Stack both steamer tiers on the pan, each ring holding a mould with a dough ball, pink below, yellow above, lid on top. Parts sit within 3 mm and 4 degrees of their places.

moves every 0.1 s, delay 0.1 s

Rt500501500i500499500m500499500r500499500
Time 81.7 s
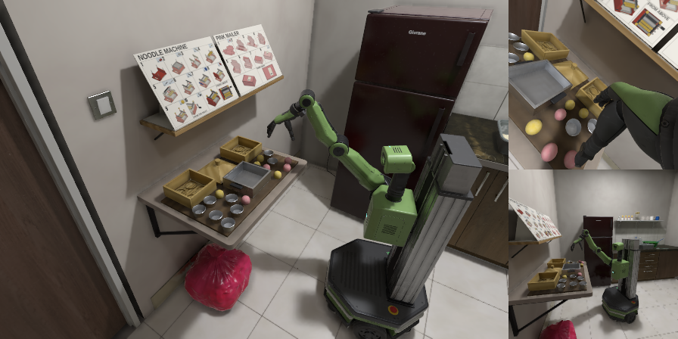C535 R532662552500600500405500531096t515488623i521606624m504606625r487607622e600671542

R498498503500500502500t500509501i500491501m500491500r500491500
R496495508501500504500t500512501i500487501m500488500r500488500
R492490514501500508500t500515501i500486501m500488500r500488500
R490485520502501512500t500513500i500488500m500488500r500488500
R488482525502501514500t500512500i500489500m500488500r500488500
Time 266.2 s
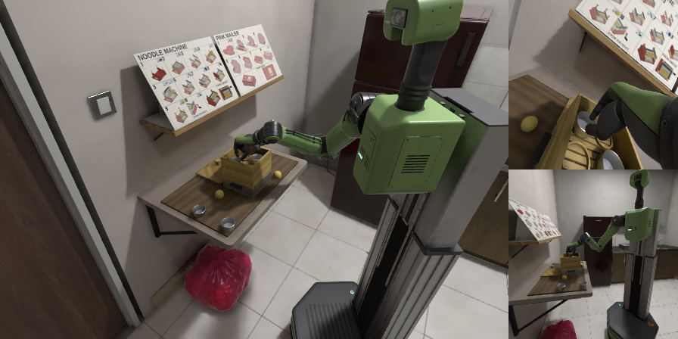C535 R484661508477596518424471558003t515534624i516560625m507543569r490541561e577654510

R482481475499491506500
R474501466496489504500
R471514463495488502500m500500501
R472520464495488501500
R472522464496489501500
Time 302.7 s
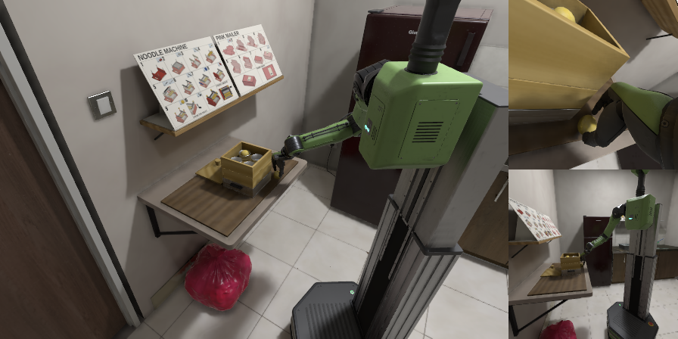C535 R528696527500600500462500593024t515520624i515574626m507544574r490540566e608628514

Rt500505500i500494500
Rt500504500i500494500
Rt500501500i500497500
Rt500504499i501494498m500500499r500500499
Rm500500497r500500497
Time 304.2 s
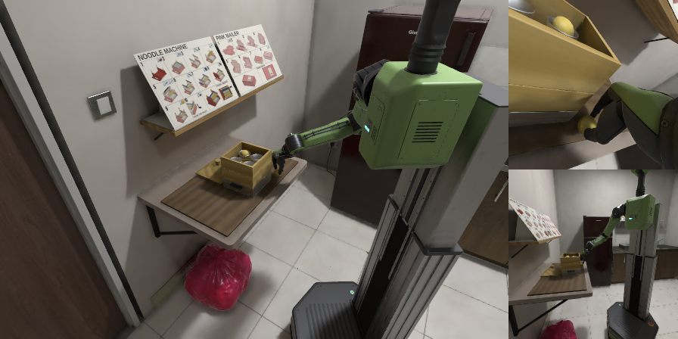C535 R528692527499600502461498592013t515527624i516565626m507544568r490541560e609626517

R500454498510488498500
R500455498511487497500t501506499i500494499m500500499
R499458498511487496500
R499462497511488496500
R498466497511488496500
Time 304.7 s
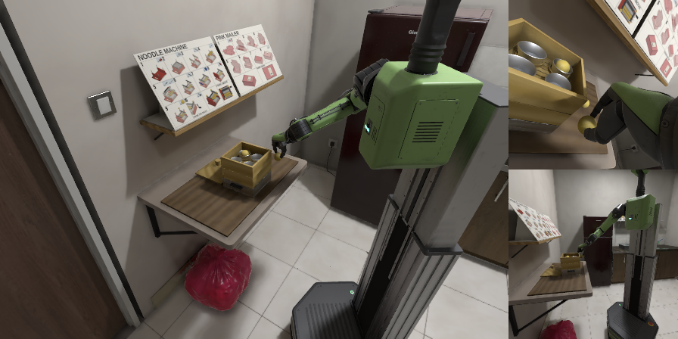C535 R528669527501598521442483580013t515527624i515565626m507544567r490541560e606608531

R496469497510488496500
R490472495508490498500
R483475492505493500500
R477481488500496503500
R473487485496499505500
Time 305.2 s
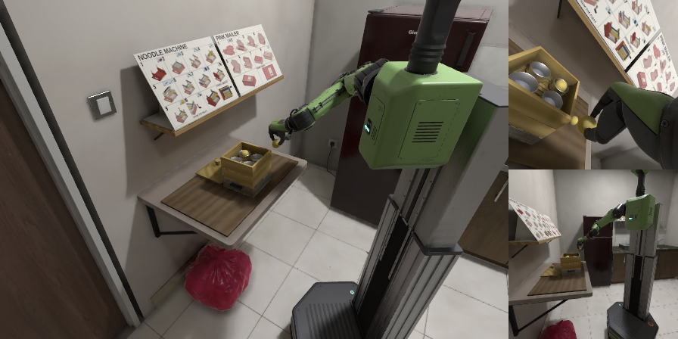C535 R523652525499593537427475563013t515527624i515565626m507544567r490541560e599597537

R470489481493500506500
R468490478492500507500
R465490474491498507500
R464490471490497506500
R465491470490496505500
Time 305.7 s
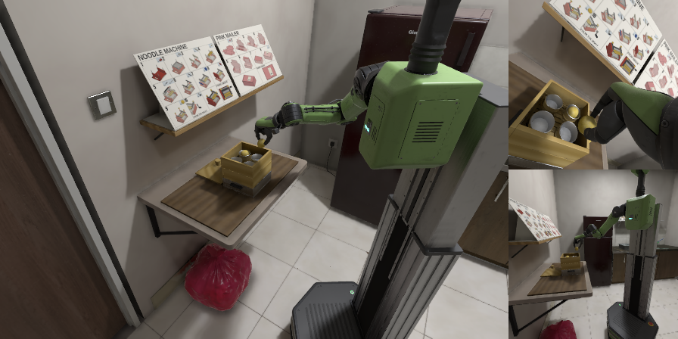C535 R506646513489596524428475565013t515527624i515565626m507544567r490541560e592623522

R468494471491495504500
R476501478493496502500
R486508487495498500500
R494507494
hold
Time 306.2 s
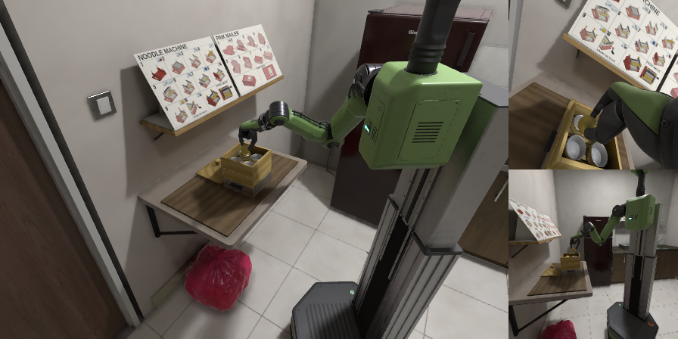C535 R491645500483598509425481564013t515527624i515565626m507544567r490541560e579637505

hold
R500500500500500500500
hold
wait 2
B500500504
B500500511
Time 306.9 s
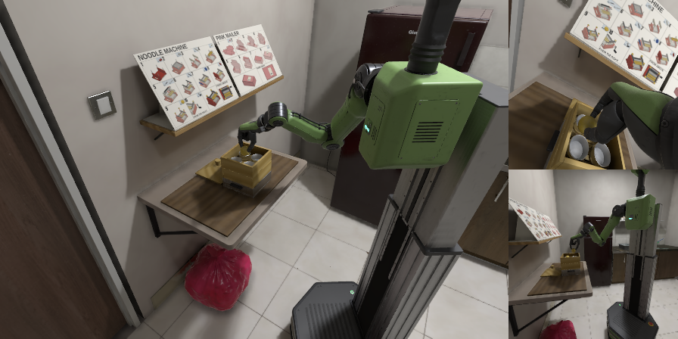C535 R491646499483598508425482564012t515527624i515565626m507544567r490541560e579637504

B500500521
R499500499 B500500529
B500500536
B500500543
R500499499 B500500551
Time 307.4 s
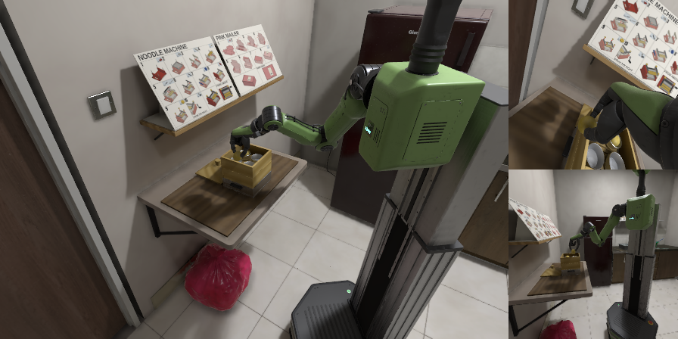C535 R483646487483598506419482556012t515527624i515565626m507544567r490541560e571638501

B500500557
B500500562
R500500499 B500500567
R500500499 B500500572
B500500576
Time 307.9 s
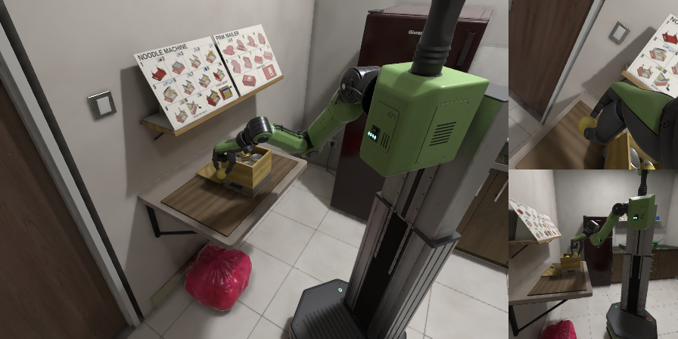C535 R470646456482598502408482536012t515527624i515565626m507544567r490541560e553638491

B500500579
B500500581
B500500582
B500500582
B500500582
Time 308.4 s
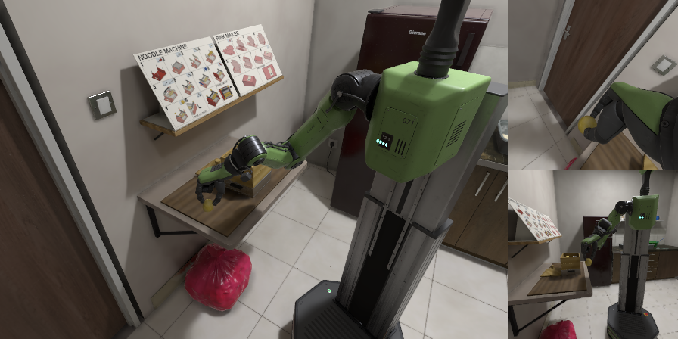C535 R464646412482598496402482506012t515527624i515565626m507544567r490541560e533638471

B500500581
B500500578
B500500575
B500500572
B500500568
